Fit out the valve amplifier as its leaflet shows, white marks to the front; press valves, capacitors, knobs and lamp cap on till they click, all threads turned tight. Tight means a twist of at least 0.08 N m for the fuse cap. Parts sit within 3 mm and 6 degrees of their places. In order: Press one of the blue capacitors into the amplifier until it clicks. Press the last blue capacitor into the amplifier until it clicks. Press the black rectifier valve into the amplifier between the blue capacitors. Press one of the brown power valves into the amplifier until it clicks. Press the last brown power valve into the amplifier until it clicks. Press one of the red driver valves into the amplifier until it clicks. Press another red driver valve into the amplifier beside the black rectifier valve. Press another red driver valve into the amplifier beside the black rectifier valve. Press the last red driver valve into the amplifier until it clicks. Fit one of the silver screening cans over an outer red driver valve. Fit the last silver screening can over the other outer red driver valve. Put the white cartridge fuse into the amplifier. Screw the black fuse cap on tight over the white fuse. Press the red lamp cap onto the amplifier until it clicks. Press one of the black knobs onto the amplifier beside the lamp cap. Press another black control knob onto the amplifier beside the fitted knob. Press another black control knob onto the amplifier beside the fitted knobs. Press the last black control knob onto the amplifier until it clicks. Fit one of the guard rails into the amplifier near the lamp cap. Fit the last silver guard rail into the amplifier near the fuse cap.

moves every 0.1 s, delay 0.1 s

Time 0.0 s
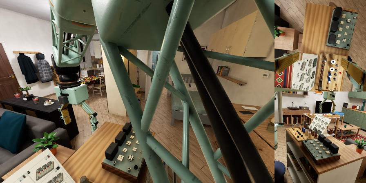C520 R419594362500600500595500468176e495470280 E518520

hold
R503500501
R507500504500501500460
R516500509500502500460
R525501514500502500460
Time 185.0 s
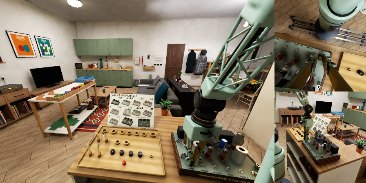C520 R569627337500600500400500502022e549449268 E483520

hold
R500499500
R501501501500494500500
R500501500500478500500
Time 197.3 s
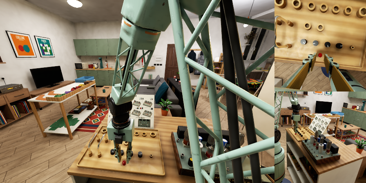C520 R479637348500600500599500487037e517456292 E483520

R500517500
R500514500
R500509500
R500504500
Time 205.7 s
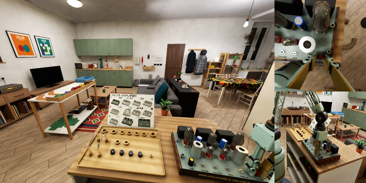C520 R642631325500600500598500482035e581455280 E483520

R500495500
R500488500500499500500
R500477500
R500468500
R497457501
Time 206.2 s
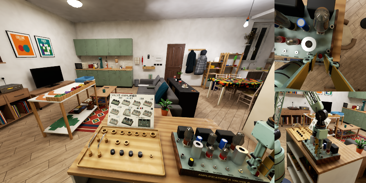C520 R642625325500600500598500483035e577454277 E483520

R493451502
R484453504499497501500
R475461506499494501500
R465474509499487501500
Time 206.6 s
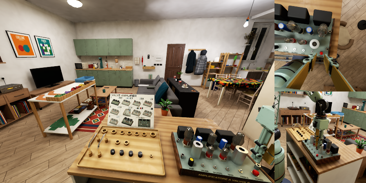C520 R639606326501600501599499484035e564450267 E483520

R457485511500480502510
R450497513500478502500
R446504513500478502500
R445507513500479502500
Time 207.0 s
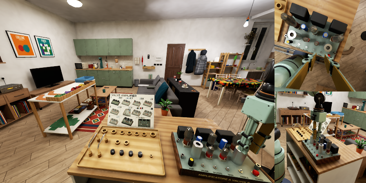C520 R619599331502600500599498512045e550449258 E483520

R445508513500480503500
R445508513501480504500
R446508513501480504500
R449508512501481504500
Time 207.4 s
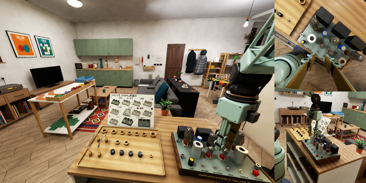C520 R596602337503600499591498541045e545449254 E483520

R451508512501482504500
R452507511501482504500
R451507511501482504500
R451507511501482504500
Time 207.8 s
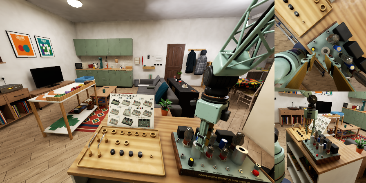C520 R578604342504600499579498561045e545449253 E483520

R452508511501482505500
R451508511501482505500
R451507511500482504500
R450507512500482504500
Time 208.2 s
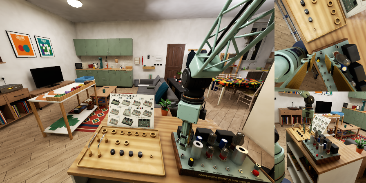C520 R555607347503600499558498581045e544449257 E483520

R449508512500481504500
R448508512500481505500
R446508513500480505500
R445509513500480504500
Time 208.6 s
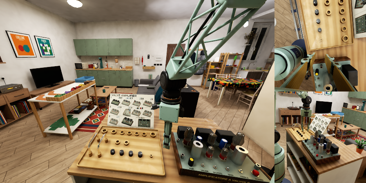C520 R537610352504600499537499593045e543449263 E483520

R447513512500479504500
R450519512500478504500
R457528510500481504500
R464536508500487504500
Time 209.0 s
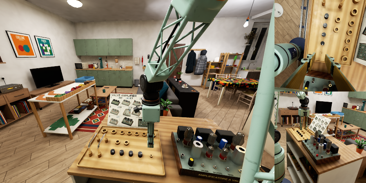C520 R513617358504600500503500600045e535451279 E483520

R476539505500493504500
R486538503
R494530501
R498520500
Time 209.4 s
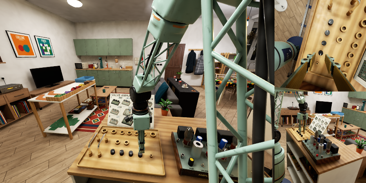C520 R504630360503600499494501600045e529454292 E483520

R499509499
hold
R500501500
hold
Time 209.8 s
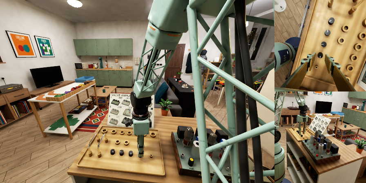C520 R503636360501600499494501600045e527456296 E483520

hold
hold
R500503500
R500507500
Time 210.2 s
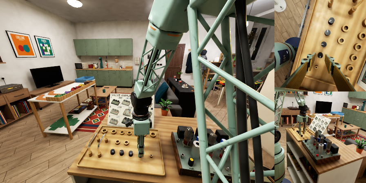C520 R503636360500600500494500600045e527456297 E483520

R499513500
R499517499
R500515500
R500510500
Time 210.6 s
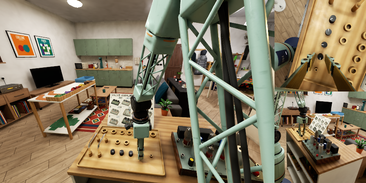C520 R503643360500600499494501600045e525458302 E483520

hold
hold
hold
R500500500500501500460
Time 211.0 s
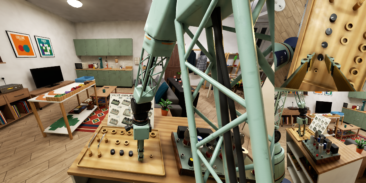C520 R503644360500600500494500600045e525458303 E483520

R500500500500501500460
R500500500500500500460
R500500500500500500463
hold
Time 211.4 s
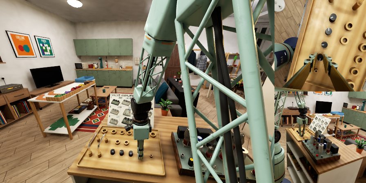C520 R503644360500600500495500600028e525458303 E483520

hold
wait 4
R500495500
R500489500
R500477500
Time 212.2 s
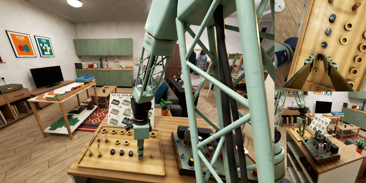C520 R503641360500600500495500600028e526457301 E483520

R500467501
R500456500
R500450500
R502445500
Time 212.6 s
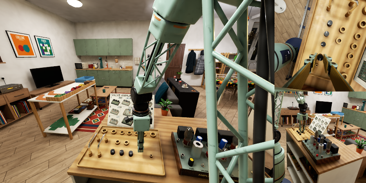C520 R503627360500600501495499600028e530454290 E483520

R505445500499500500500
R514449500499501500500
R524455501499504500500
R535465501499513499500
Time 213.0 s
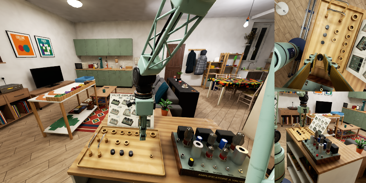C520 R507604360499600501496499600028e538450271 E483520

R544476501498521499500
R551486501498524498500
R555493500499524497500
R557497498500523496500
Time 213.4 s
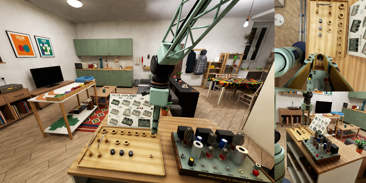C520 R526595360496600500525501597028e543449261 E483520

R558498497500523496500
R556498495499522496500
R555498493499522496500
R554499491499522495500
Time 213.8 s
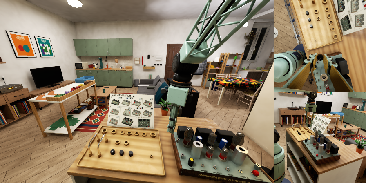C520 R552593358496600501559502581028e545449256 E483520

R554499490499522496500
R554499488498522496500
R553499486498522496500
R552499484498521496500
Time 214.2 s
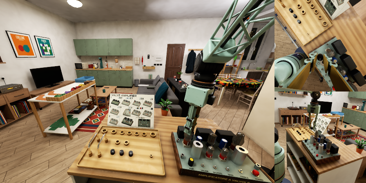C520 R572592354496600501579503561028e545449256 E483520

R552499481498521496500
R551499480498522496500
R551498478498522496500
R551499477498522496500
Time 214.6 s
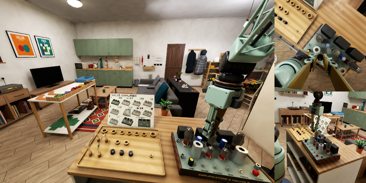C520 R593591346496600502594503534028e546449255 E483520

R551500475498522496500
R549504475497523497500
R546510475497525497500
R541520478497522497500
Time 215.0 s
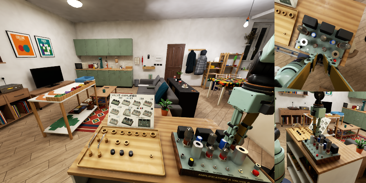C520 R616593335497600502600504496028e550449258 E483520

R533532481498514496500
R524543486498507496500
R514550491
R507549497
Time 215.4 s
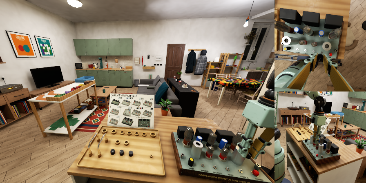C520 R626607329498600501598502483028e557450264 E483520

R502543499
R500533499
R499522499
R499511500
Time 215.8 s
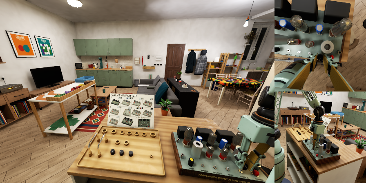C520 R627624328500600500598500483028e569452275 E483520

R499504499
hold
hold
hold
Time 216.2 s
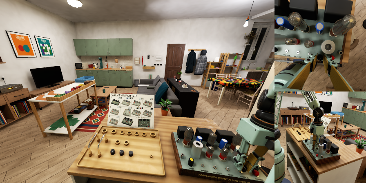C520 R627625328500600500599500483028e569452275 E483520

R501502501500502500500
R501505501
R500506500
R500505500500501500500
R500503500
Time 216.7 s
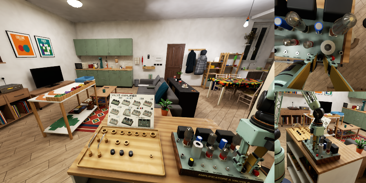C520 R627627328500600500598500481028e571453276 E483520

R500503500
R500502500
hold
hold
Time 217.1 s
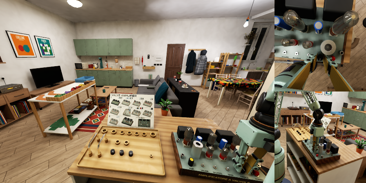C520 R627628328500600500598500480028e571453277 E483520

R500503500
R500506500
R500507500
R500507500
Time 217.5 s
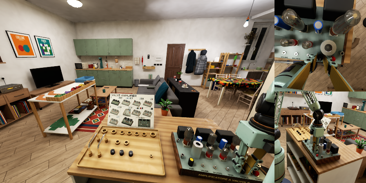C520 R627629328500600500598500480028e572453278 E483520

R500508500
hold
R500509500
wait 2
R500505500
R500502500500500500515
hold
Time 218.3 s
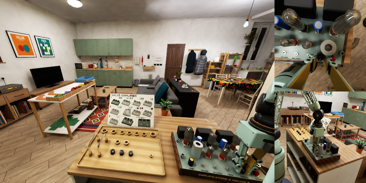C520 R627629328500600500598500480028e572453278 E483520

hold
R500501500
hold
hold
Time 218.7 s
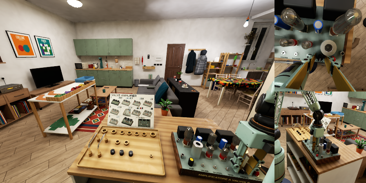C520 R627629328500600500598500480043e573453278 E483520

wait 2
R500495500
R500488500
R498476500
R495467502
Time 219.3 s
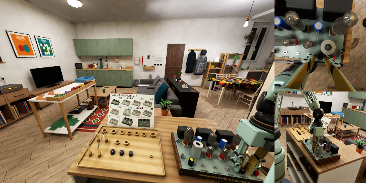C520 R627626328500600500598500480043e571453276 E483520

R485459503500499500500
R475458506500498501500
R462465509499497501500
R452478512499496501503
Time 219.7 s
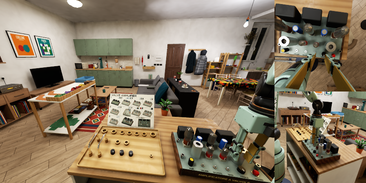C520 R620609330501600501598499482043e557450265 E483520

R446490513500495502500
R445497512500496503500
R447501512500496503500
R449501512501496503500
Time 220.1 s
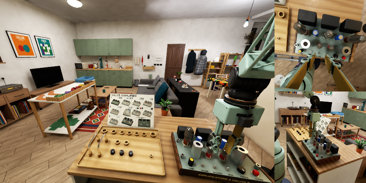C520 R595605336503600499599497488046e546449255 E483520

R451501510501496504500
R452501511501497505500
R452501511501497505500
R452501511501496504500
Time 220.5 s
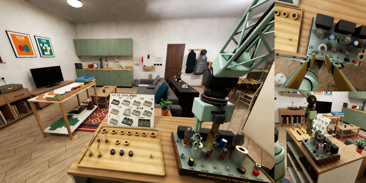C520 R577605341503600499600497492046e544449253 E483520

R452502511501496504500
R452502510501496504500
R453501510501497504500
R452501511501497505500
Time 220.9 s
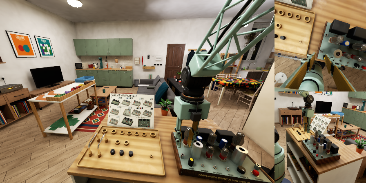C520 R555605346504600500600496498046e544449253 E483520

R451501511500496505500
R450501511500496504500
R449501512500496504500
R448502512500496504500
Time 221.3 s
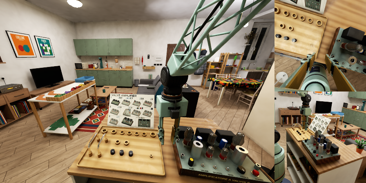C520 R537605350504600500600496503046e544449257 E483520

R447502512500496505500
R444502512500496505500
R443503513500496504500
R443506513500496504500
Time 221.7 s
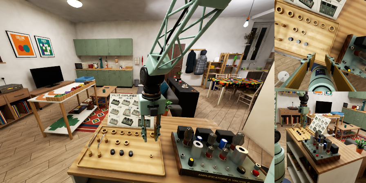C520 R514606356503600500600497508046e540449265 E483520

R447516512500496504500
R453528511500496504500
R464541509500497504500
R476549506
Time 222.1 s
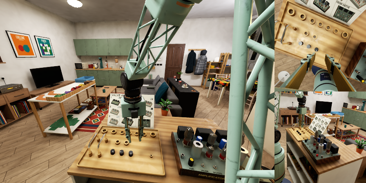C520 R492616361503600499599497514046e528452284 E483520

R488548503
R496541500
R500528500
R500518500
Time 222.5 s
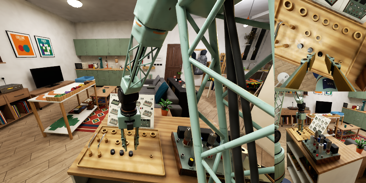C520 R488633362501600499599499514046e522456295 E483520

R500509500
hold
hold
hold
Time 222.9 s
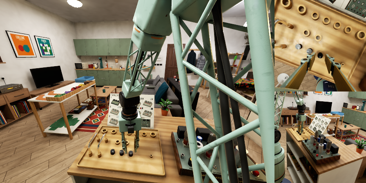C520 R488636362500600500599500514046e521457299 E483520

R500503500
R500507500
R500514500
R500517500
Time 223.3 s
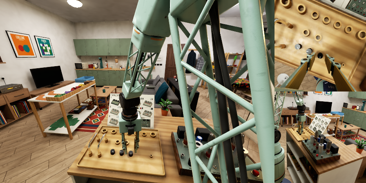C520 R488638362500600500599500514046e520458300 E483520

R500515500
R500509500
R500505499
hold
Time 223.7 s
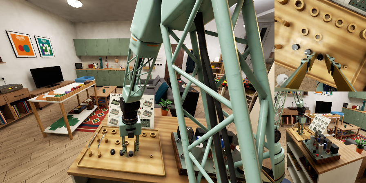C520 R488644362500600500599500514046e518460305 E483520

hold
R500499500500499500460
R500500500500499500460
R500500500500500500460
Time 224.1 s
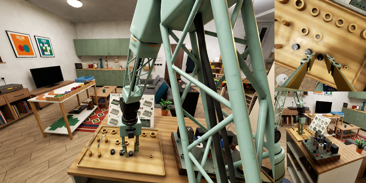C520 R488644362500600500599500515045e518460305 E483520

R500500500500501500460
R500500500500500500467
hold
hold
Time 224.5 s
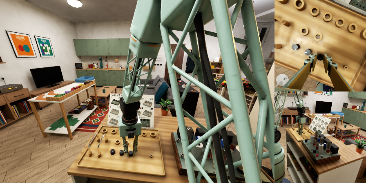C520 R488644362500600500599500515028e517460305 E483520

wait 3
R500495500
R501488500
R503476500
R507467501
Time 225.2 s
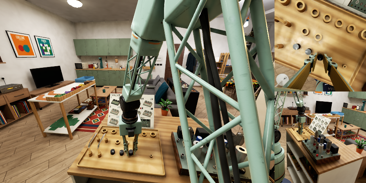C520 R489639362500600500599500515028e520458300 E483520

R518460501500501500500
R529459501499502500500
R541465500499503499500
R549474501499504498500
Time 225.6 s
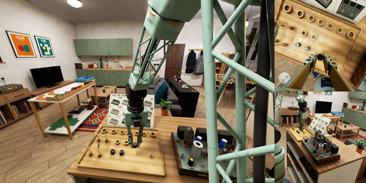C520 R498624362498600500599502514028e528454289 E483520

R555483501499505498500
R557487500500505497500
R557489498500504496500
R557489496500504496500
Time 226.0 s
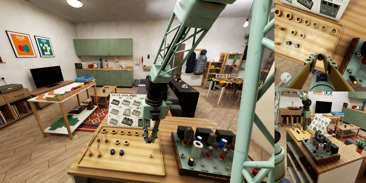C520 R520616362496600500600504507028e539451278 E483520

R557489494499504496500
R557488492499504496500
R555489490499504495500
R554489489499504495500
